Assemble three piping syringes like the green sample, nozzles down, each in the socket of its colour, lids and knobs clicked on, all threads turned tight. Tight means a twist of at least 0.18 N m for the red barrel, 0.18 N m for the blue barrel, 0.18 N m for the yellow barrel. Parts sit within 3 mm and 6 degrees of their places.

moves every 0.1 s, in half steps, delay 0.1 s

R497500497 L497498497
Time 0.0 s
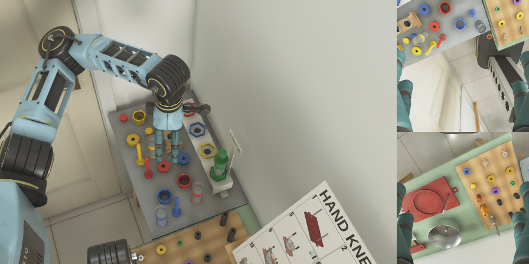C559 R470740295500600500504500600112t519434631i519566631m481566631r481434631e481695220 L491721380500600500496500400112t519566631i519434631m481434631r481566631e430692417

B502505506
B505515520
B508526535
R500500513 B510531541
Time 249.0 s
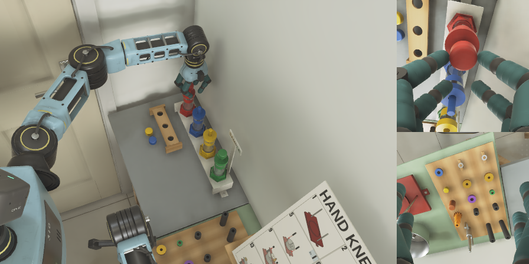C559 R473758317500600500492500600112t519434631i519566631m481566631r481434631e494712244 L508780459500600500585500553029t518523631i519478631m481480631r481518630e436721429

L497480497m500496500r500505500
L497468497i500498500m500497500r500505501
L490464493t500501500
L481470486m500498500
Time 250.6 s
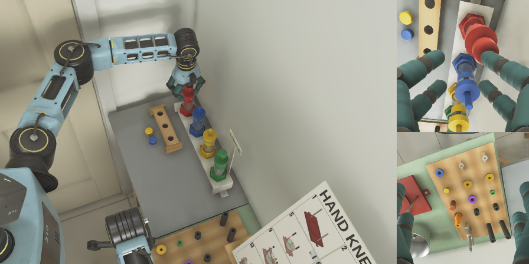C559 R473758316500600500492500600112t519434631i519566631m481566631r481434631e494712244 L502777455502600502585497553035t519525630i519474631m481474631r481526631e428719432

hold
L496498499t500502502i500501500r500499500
L492472500t500501501i500504500m500503500r500497500
L476440495495492503500t500499500i500504499
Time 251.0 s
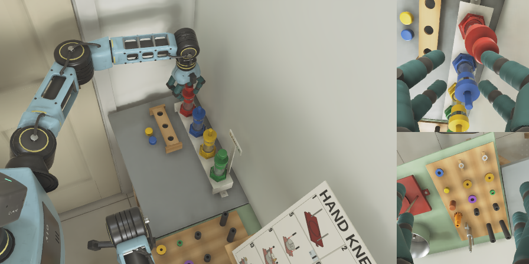C559 R473758316500600500492500600112t519434631i519566631m481566631r481434631e494712244 L502777455501600502585498553036t519526631i519474631m481474631r481525631e428719432

L453418488496480501500t500499500i500499500m500501500r500501500
L420440476498460499500i500498500m500499500r500501500
L396484471498442501500e400480507
L390534471498434501500r500501500e396484500
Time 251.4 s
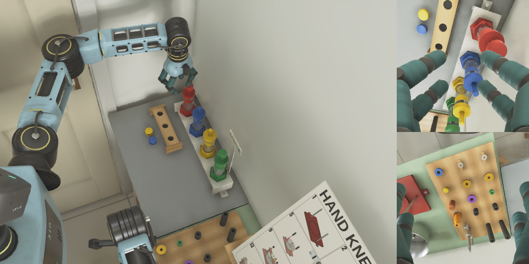C559 R473758317500600500492500600112t519434631i519566631m481566631r481434631e494712244 L493767453501600501576498566034t519525631i519475631m481475631r481525631e421716433

L397568473498434501500e406488493
L413592478498444501500
L425606479498454501500
L439616482498466501500
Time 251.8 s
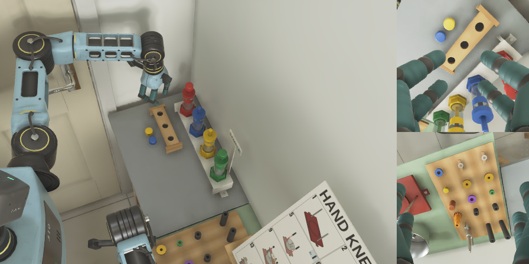C559 R473758317500600500492500600112t519434631i519566631m481566631r481434631e494713244 L477779449501600501547499588035t519525631i519475631m481475631r481525631e403713432

L448620484498476499500
L460622488498484499500
L469618493500488500500
L479606494
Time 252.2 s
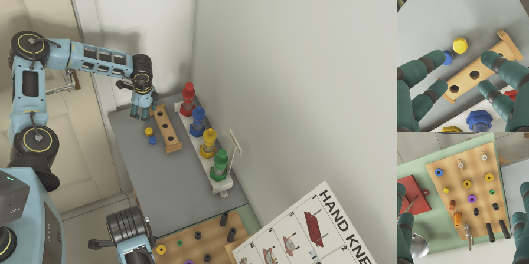C559 R473758317500600500492500600112t519434631i519566631m481566631r481434631e494713244 L468800447500600500533500594035t519525631i519475631m481475631r481525631e400712431

L487590496
L493568496
L497546497
L496526499
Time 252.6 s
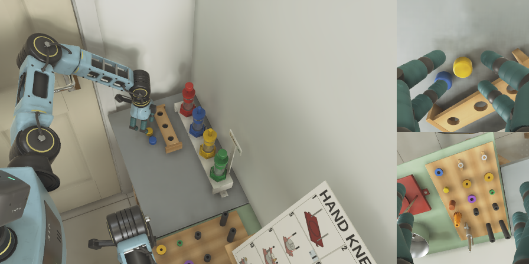C559 R473758317500600500492500600112t519434631i519566631m481566631r481434631e494713244 L467816446500600500531500595035t519525631i519475631m481475631r481525631e406715432

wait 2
L499498498
hold
L499500498
L499512498500498500500
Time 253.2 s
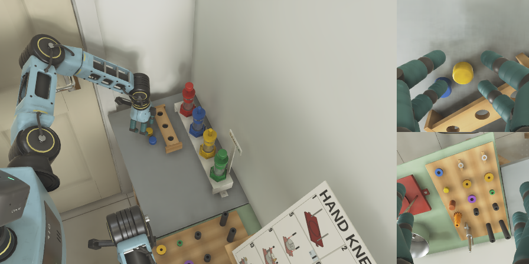C559 R473758317500600500492500600112t519434631i519566631m481566631r481434631e494713244 L466818446500600500531500595035t519525631i519475631m481475631r481525631e407716432

L498526499
L498530499
L497526497
L499516498
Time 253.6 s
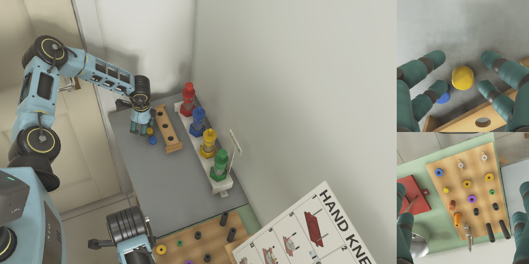C559 R473758317500600500492500600112t519434631i519566631m481566631r481434631e494713244 L466822446500600500530500595035t519525631i519475631m481475631r481525631e409717433

L499508498
L499502498
hold
hold
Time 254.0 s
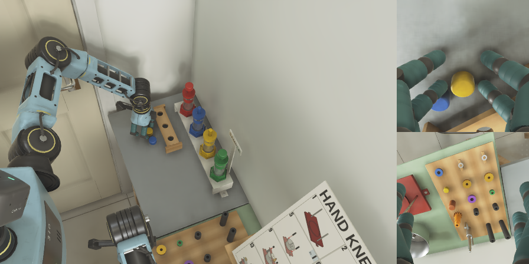C559 R473758317500600500492500600112t519434631i519566631m481566631r481434631e494713244 L466824446500600500530500595035t519525631i519475631m481475631r481525631e411718433

Lt500495500i500505500m500504500r500495500
hold
Lt500495500i500505500m500504500r500495500
Lt500496500i500504500m500504500r500496500
Lt500498500m500502500
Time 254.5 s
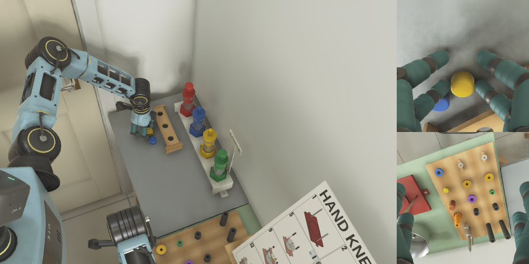C559 R473758317500600500492500600112t519434631i519566631m481566631r481434631e494713244 L466824446500600500530500595026t519521631i519479631m481478631r481521631e411718433

Lt500499499i500502499r500498499
hold
hold
hold
hold
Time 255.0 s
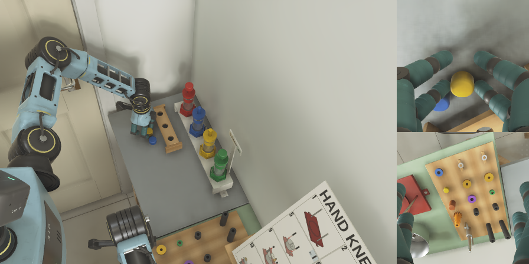C559 R473758317500600500492500600112t519434631i519566631m481566631r481434631e494713244 L466824446500600500530500595020t519519630i519482630m481479631r481520631e411718433

L499488498
L499472498i500499500
L503446497
L507422492500498500500
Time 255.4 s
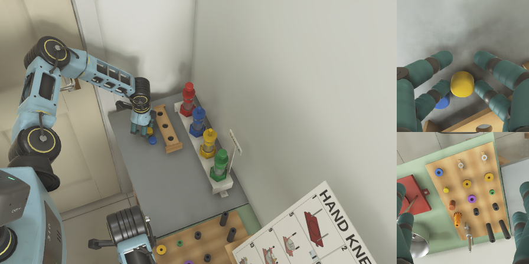C559 R473758317500600500492500600112t519434631i519566631m481566631r481434631e494713244 L466823446500600500530500595020t519519630i519482630m481479631r481520631e410717433

L519400487e464482495
L529388481500496500500e468488497
L541384475500492500500
L551386469498488499500
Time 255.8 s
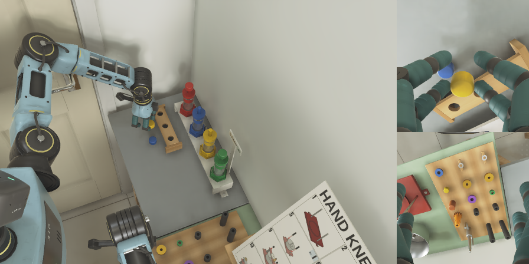C559 R473758317500600500492500600112t519434631i519566631m481566631r481434631e494713244 L469807445500600501529499596021t519519630i519481630m481479631r481520631e404714432

L563396465498484499500
L575402460498482499500
L583412454499478502500
L591422448499474502500
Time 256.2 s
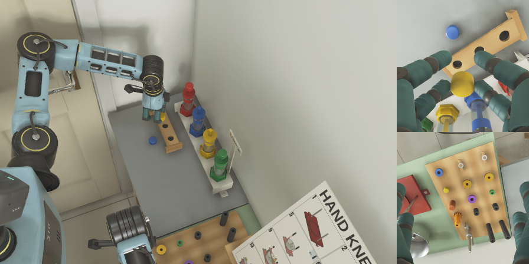C559 R473758317500600500492500600112t519434631i519566631m481566631r481434631e494713244 L480789440501600500520500598021t519519630i519481630m481479631r481520631e405714432

L598436444500472500500
L603446443500470500500
L603460441500470500500
L601472443500472500500
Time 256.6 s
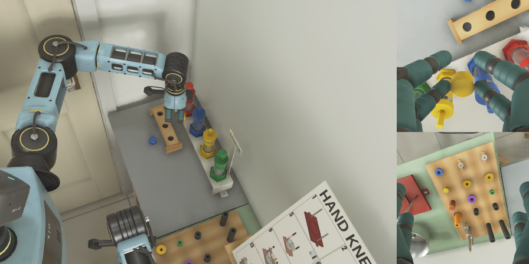C559 R473758317500600500492500600112t519434631i519566631m481566631r481434631e494713244 L497777431500600500504500600021t519519630i519481630m481479631r481520631e420717433

L591488448501478498500
L575498458501484498500
L549512469
L529520481501496498500
